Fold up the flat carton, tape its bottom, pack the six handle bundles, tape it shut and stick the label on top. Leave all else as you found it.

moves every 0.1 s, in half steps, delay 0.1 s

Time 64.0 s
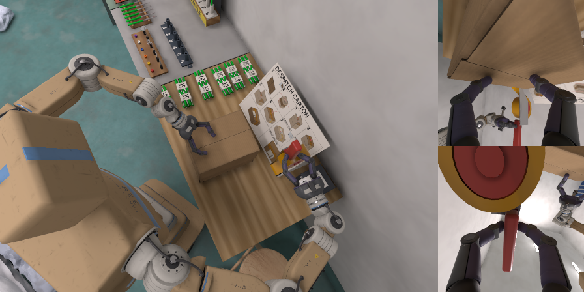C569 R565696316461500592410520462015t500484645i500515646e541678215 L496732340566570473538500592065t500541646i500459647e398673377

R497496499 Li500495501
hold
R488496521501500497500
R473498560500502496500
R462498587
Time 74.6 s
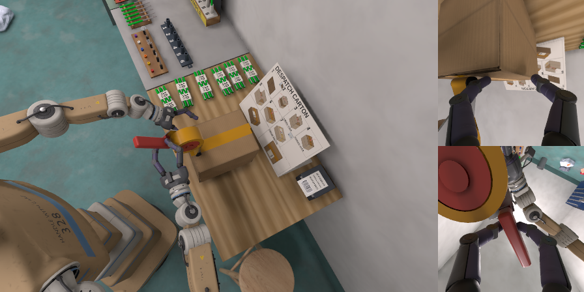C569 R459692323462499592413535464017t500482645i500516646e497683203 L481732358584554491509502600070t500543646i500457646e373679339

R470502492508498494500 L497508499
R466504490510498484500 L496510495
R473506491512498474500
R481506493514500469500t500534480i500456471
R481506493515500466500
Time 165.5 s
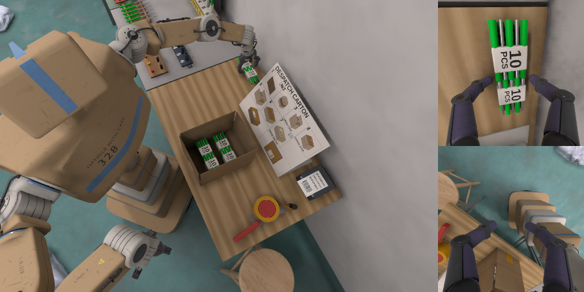C569 R451725248492600503407491536049t500467646i500532647e420634212 L550779467519598508590479540063t500540646i500461647e491683437

Lt500485497i500522496
Lt500495500i500505500
Lt500495500i500507500
Lt500482495i500527492
Lt500469489i500544481
Lt500465486i500549475
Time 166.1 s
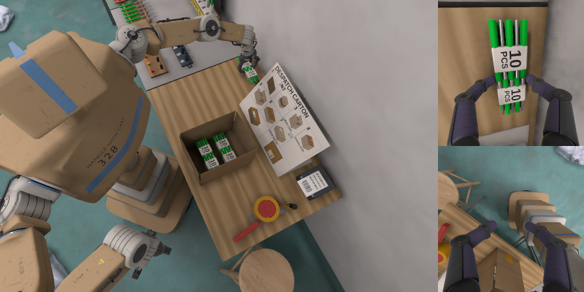C569 R451725248492600503407491536049t500467646i500532647e420634212 L550778467519598508589479540049t500534646i500468646e491682437

Lt500464485i500550474
Lt500468487i500547476
L497494499t500469488i500545478
L497468499t500470488i500544479
L493438495t500471489i500542481
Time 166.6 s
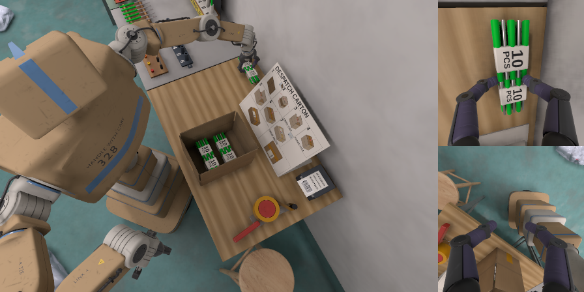C569 R451725248492600503407491536049t500467646i500532647e420634212 L550778467519598508589479540039t500528645i500472645e491682437

L472418469495502498500t500472489i500540482
L451410439489504496500t500474490i500537484
L442412417489504496500t500474491i500536485
L439422405490502498500t500475491
L441430402493502499500i500535486
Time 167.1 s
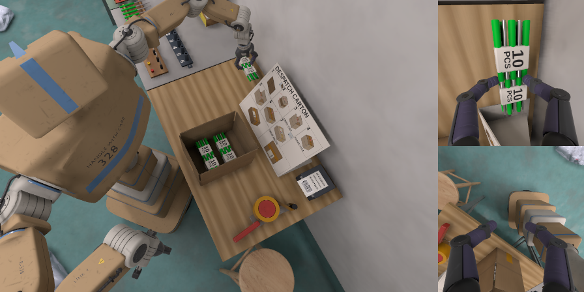C569 R451725248492600503407491536049t500467646i500532647e420634212 L542759457522598503590479539039t500529645i500472645e478665455

L442432397494502501500
L444432394i500534487
L450434396496500500500t500476492
L452434392
L454434391i500534487
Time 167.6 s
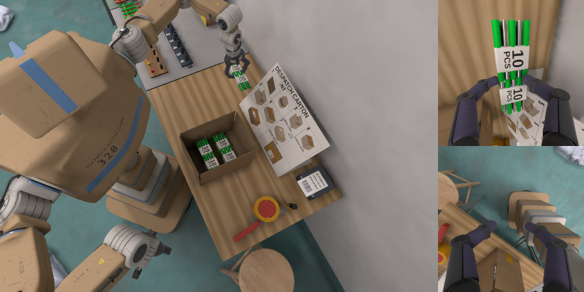C569 R451725248491600503407491536049t500467646i500532647e420634212 L529742430524597499590478539040t500529645i500472646e471662461

L460434386e558458454
L466436383t500477492i500532488e567436437
L472440382500498504500e567410419
L477446382502498504500t500478493i500531489e561398397
L483454377504498505500e555396376
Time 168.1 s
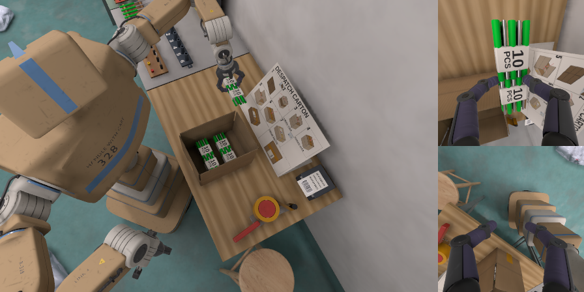C569 R451726248491600503407491536049t500467646i500532647e420634212 L520726400524597499589479539040t500529645i500472646e484649448

L487468373504496505500i500530489e549418358
L491486367504496505500t500479493e541438345
L493504370506496504500i500529490e530464346
L491520376506498504500t500480493i500528490e524492348
L486534384505498502500t500480494e517516361
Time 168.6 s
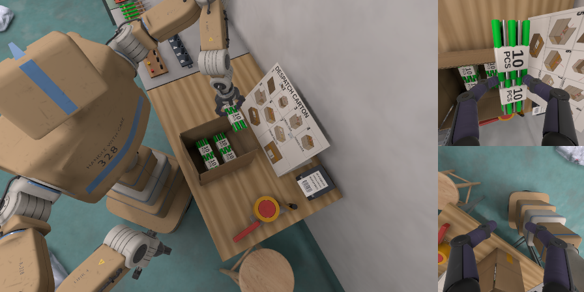C569 R451725248492600503407491536049t500467646i500532647e420634212 L518720367521598505589479541040t500529645i500472646e496629412

L485532414503498501500t500481494i500527491e509522398
L489524445503498501500
L494512474500500500500
hold
hold
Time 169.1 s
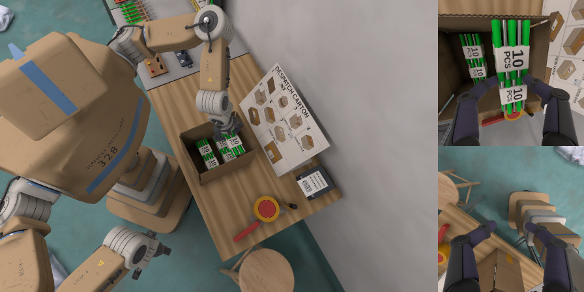C569 R451725248492600503407491536049t500467646i500532647e420634212 L516728347519598510588479541040t500529645i500472646e499633387

hold
hold
hold
L499496503
L500498504
hold
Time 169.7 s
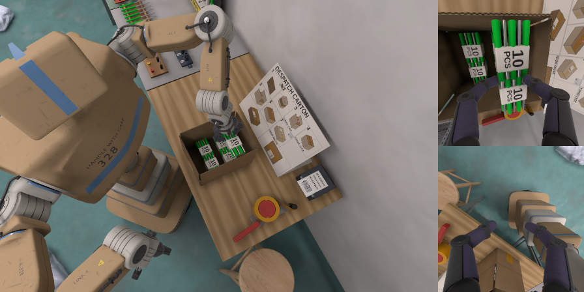C569 R451725248492600503407491536049t500467646i500532647e420634212 L516728347519598509589479541040t500529645i500472646e499633388

hold
L497496504
Li500526492
L496508502
L493536503
L491564504
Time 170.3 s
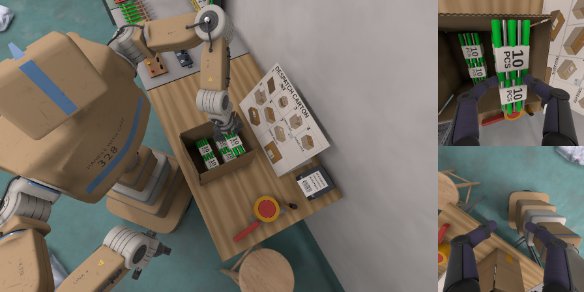C569 R451725248492600503407491536049t500467646i500532647e420634212 L516729347519598509589479541040t500529645i500472646e499634388

L495580503t500482494i500525492
L498584501i500524492
L496588502t500483495
L496580502e511570490
L497570504e507566492
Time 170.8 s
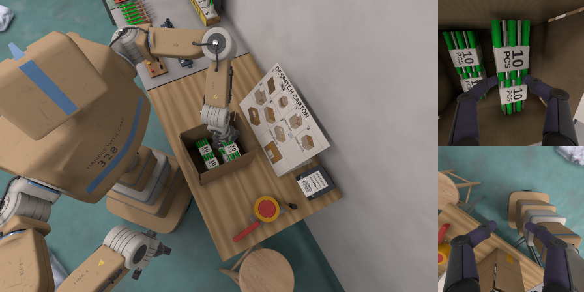C569 R451725248492600503407491536049t500467646i500532647e420634212 L516750348519598509589479541040t500529645i500472646e503649384

L499558503
L498544501
L498528501
L498510501e501522502
Le501512502
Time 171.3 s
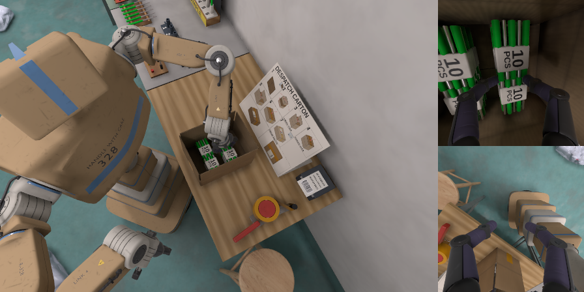C569 R451725248492600503407491536049t500467646i500532647e420634212 L516765348519598509589479542040t500529645i500472646e504661382

hold
hold
L499496503500500500500
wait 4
Rt500488500i500512500 L498498501t500491498i500512497
Rt500476500i500524500 Lt500499500i500501500
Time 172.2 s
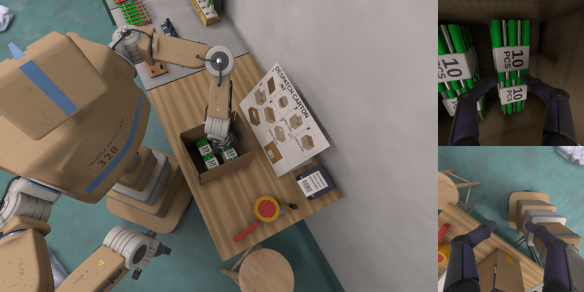C569 R451725248492600503407491536049t500467646i500532647e420634212 L516765348520598509588478541040t500529645i500472646e504662382

Rt500475500i500526500 Lt500502500i500498500
Lt500504500i500496500
Lt500509500i500492500
Lt500511501i500492500
Lt500510501
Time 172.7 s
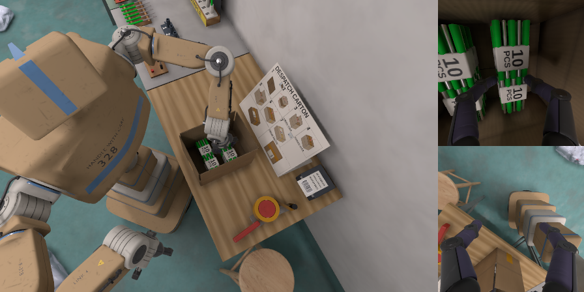C569 R451725248492600503407491536103t500440646i500559647e420634212 L516765347520598509588478541048t500532645i500467646e504662382

Lt500504500i500498500
Lt500499500
hold
L497490504t500498500
L497478504
L496458502
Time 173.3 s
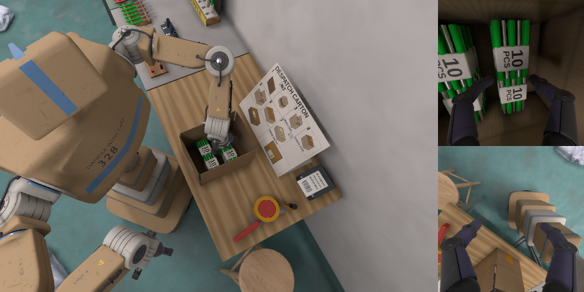C569 R451725248492600503407491536104t500440646i500560647e420634212 L516765348520598509588478541060t500539646i500462646e504662382

L498434501
L498416501
L496410502501500502500
L496412502
L498412501e484426508
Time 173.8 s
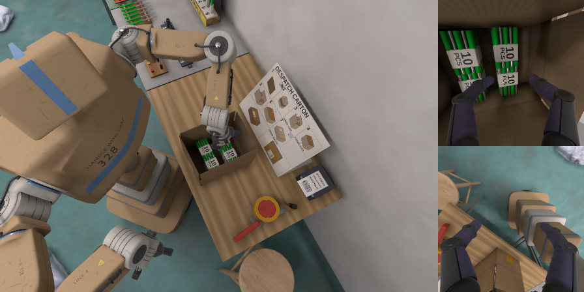C569 R451725248492600503407491536104t500440646i500560647e420634212 L515748348520598509588478541060t500539646i500462646e504650386

R521498503501506497500 L482426486498512505500e481430502
R563498503503516492500 L450448462493534512500e486456498
R597498502504522489500 L428468444488550517500e491478495
R607498502506526488500 L423474437486556518500
R607498502506526488500 L423476437489558519500
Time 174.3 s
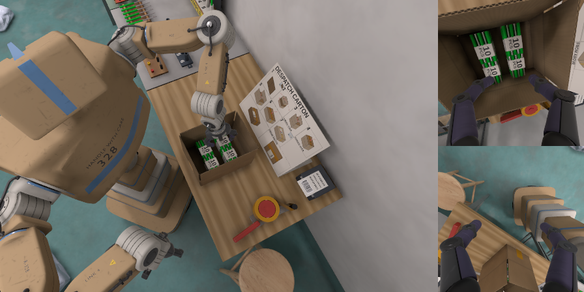C569 R463726248496600506411494544104t500440646i500560647e425635215 L507731340514599501596487523060t500539646i500462646e500636387

R606496502505526487500 L423478437489558519500e500508482
R606498502505526487500 L426480438486556518500e499510480
R606498502507526488500 L427482440486554518500
R606498502507526488500 L425486441486556518500
R601498502506526488500 L426488443486554518500
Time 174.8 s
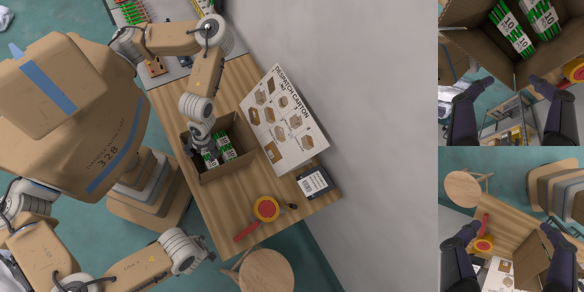C569 R491726249507599512423498564104t500439646i500560647e436640224 L487726323495599487596501472060t500539646i500462646e499636382

R580498501504522489500 L438490454489544514500
R561496502503516492500 L454492469490532511500
R535496503502510495500 L470494483493518508500
R512496503
hold
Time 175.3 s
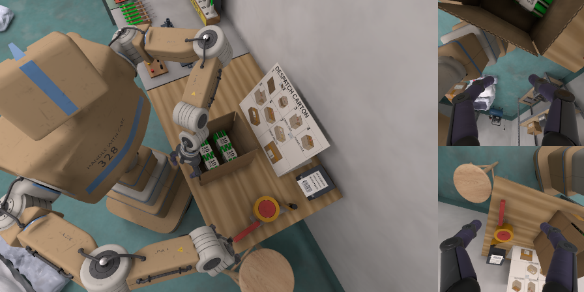C569 R511726249515598514435499576104t500439646i500560647e446645236 L473724311478596483580508440060t500539646i500462646e498638375

hold
R496498502
B500499502
B500497507
L498498501 B500494515
